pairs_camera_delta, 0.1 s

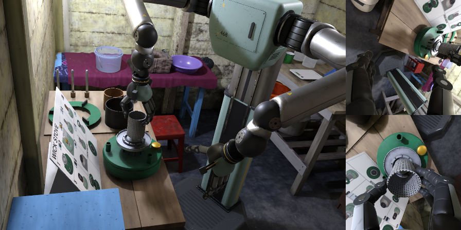R -136 8 1167, -14 85 51, 95 26 -16, 63, tips 0 -40 145, 23 35 146, 0 41 147, -23 34 146. L 84 170 948, -47 44 76, -45 -86 22, 126, tips 0 76 145, 23 -74 146, 0 -74 147, -23 -74 146. Base. Camera 846, 14 -84 -52

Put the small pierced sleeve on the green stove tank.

R: position x=-1 y=+3 z=+1 grip=-15 thumb thumb_x=+0 thumb_y=+16 thumb_z=-3 index index_x=+0 index_y=-9 index_z=-1 middle middle_x=+0 middle_y=-14 middle_z=-2 ring ring_x=+0 ring_y=-6 ring_z=-1 | L: position x=+0 y=+0 z=+0 rotation rx=-0.1 ry=+0.0 rz=+0.0 thumb thumb_x=+0 thumb_y=+0 thumb_z=+0 index index_x=+0 index_y=+0 index_z=+0 middle middle_x=+0 middle_y=+1 middle_z=+0 ring ring_x=+0 ring_y=-1 ring_z=+0 | base forward=+0 left=+0 turn_left=+0.0
